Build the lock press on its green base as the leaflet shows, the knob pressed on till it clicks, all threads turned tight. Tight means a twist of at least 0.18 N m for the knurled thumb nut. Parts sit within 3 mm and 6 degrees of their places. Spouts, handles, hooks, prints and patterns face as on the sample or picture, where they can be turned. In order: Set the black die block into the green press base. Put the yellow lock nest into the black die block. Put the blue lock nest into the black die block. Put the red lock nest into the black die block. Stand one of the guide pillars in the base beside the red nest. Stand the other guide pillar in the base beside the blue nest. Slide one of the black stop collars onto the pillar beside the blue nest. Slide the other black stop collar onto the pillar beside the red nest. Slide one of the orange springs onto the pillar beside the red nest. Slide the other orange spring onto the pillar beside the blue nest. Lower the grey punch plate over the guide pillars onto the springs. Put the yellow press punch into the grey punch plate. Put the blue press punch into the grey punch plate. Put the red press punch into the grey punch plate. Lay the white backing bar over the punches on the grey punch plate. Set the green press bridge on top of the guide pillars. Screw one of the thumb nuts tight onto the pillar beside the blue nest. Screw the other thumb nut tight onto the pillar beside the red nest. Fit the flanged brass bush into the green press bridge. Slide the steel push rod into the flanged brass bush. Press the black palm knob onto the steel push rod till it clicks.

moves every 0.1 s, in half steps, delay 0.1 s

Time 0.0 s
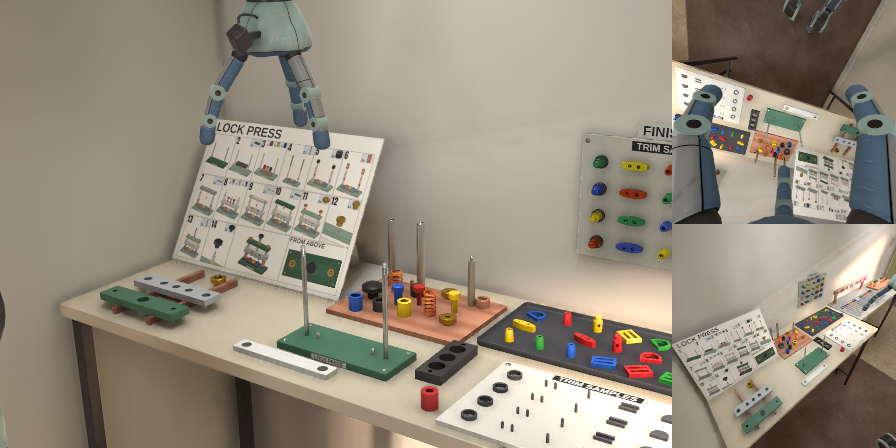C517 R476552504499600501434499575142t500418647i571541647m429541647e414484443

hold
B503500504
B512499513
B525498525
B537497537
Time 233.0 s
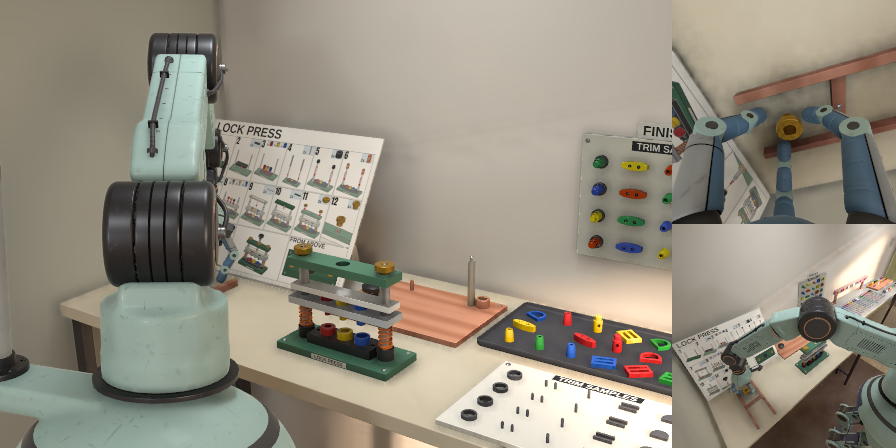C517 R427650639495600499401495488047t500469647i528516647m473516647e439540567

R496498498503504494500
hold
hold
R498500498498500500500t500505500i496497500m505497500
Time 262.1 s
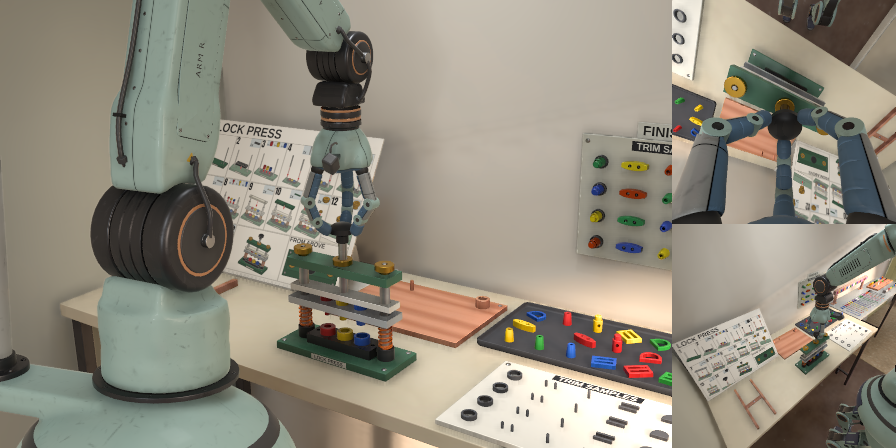C517 R495601562498600500424498565034t500476646i523512646m478512646e457485504

hold
Rt500507497i491495496m509495496
Rt500501500i499500500m501500500
Rt500498500i502501500m498501500
Rt500496500i503502500m497502500
R500502500t500489500i509505500m491505500
Rt500480500i517510500m483510500
Ri513508500m486508500
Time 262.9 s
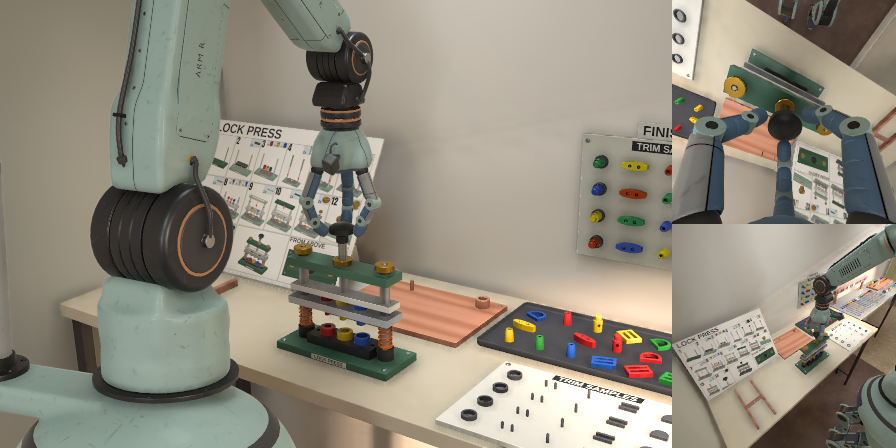C517 R495601562498600500424498565045t500470646i527515646m474515646e457485504

Rt500491500m491505500
Ri502502500
Rt500499501
R500488500
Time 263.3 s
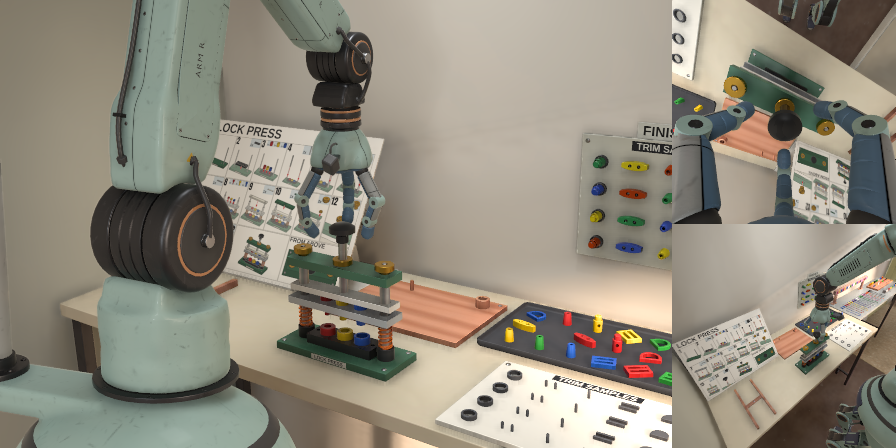C517 R495601562498600500424498565075t500454646i540523646m461523646e457485504

R500468498
R495448491
R486436478
R476442461498500500500
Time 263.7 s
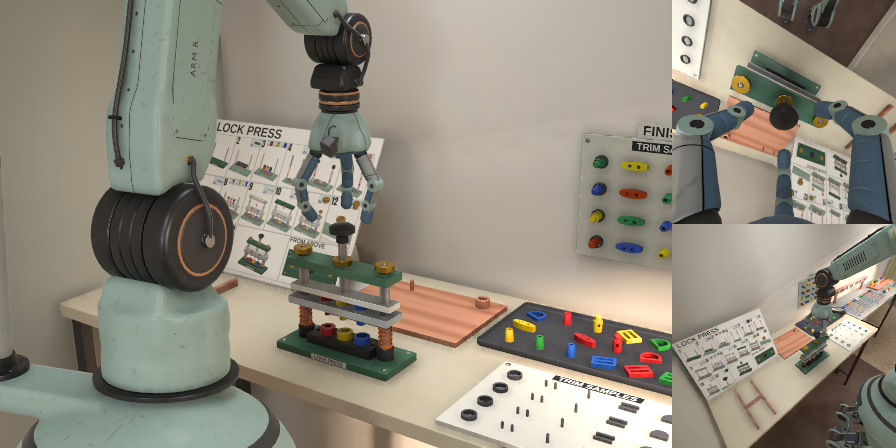C517 R494593561498600501424498565076t500453647i540523646m460523646e455484500

R466456442
R464474440
R471484451
R483492470
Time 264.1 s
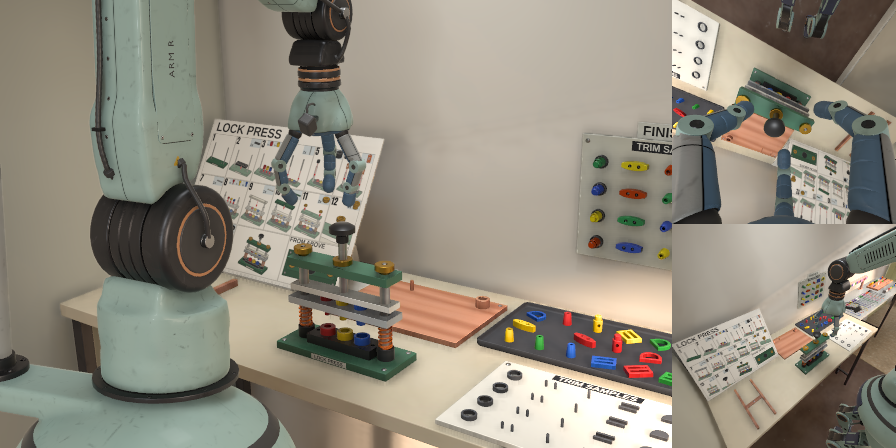C517 R487584549499600500424499565076t500453647i540523646m460523646e446482486

R493496489
hold
hold
hold
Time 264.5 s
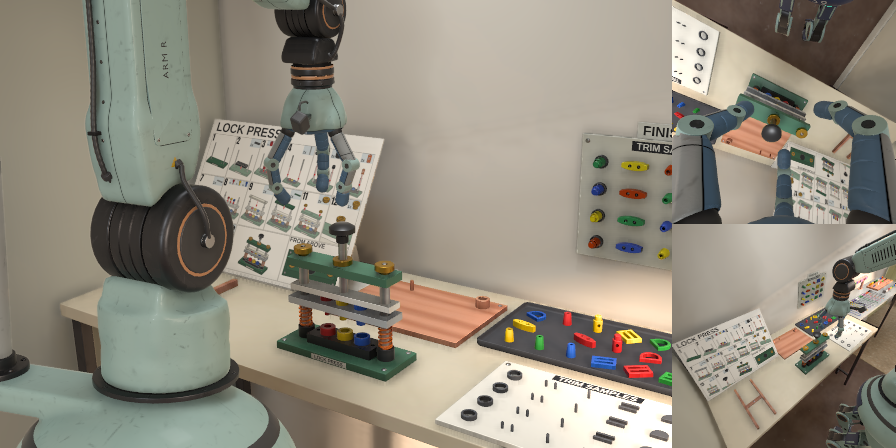C517 R486583547498600500424499565076t500453647i540523646m460523646e443481482

hold
hold
hold
hold
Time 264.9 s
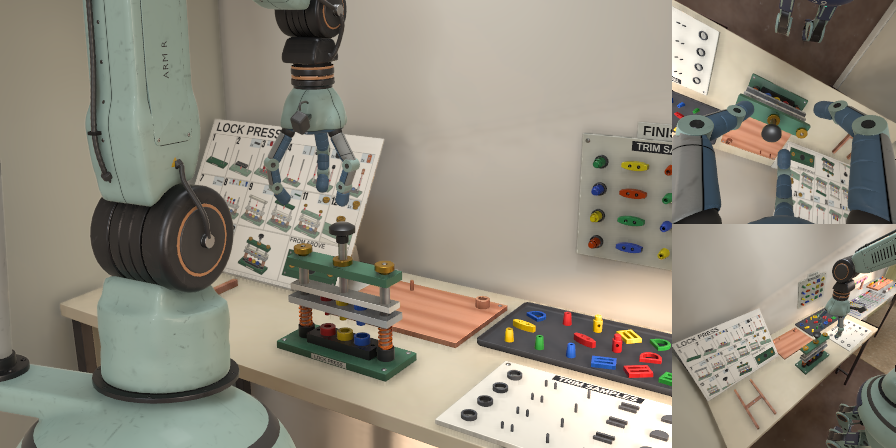C517 R486584547498600500424499565076t500453647i540523646m460523646e443481482

hold
hold
hold
hold
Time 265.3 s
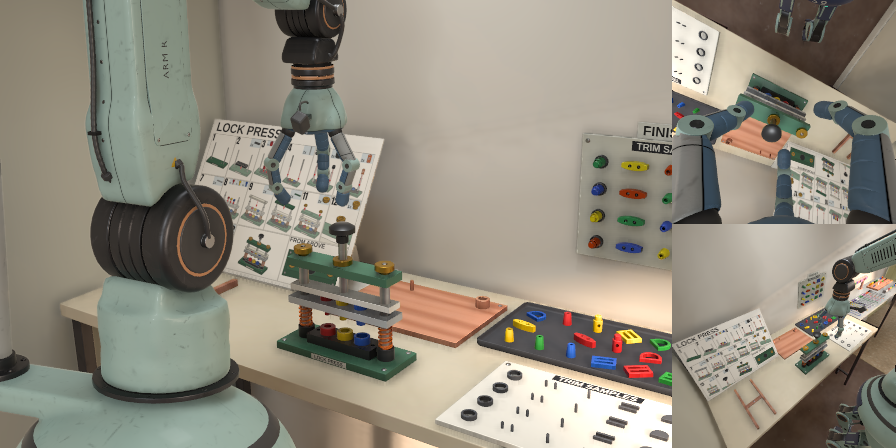C517 R486584547498600500424499565076t500453647i540523646m460523646e443481482

done
